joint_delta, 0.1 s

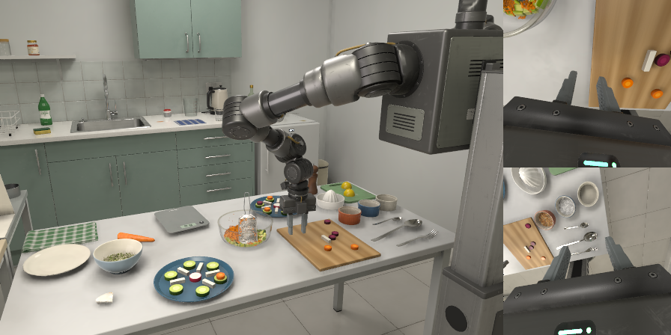R joints 111 35 -117 110 -71 11 -14, 500 -259 372, 0 0 -100, -3 -100 0, 60. L joints 66 40 -112 108 -58 -29 -37, 374 273 88, 0 0 -100, -19 -98 0, 35. Torso joints 895. Base. Camera -655 866 665, 88 -37 -29, -39 -92 -1

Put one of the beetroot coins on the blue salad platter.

L505420504473472507475500 B500500500
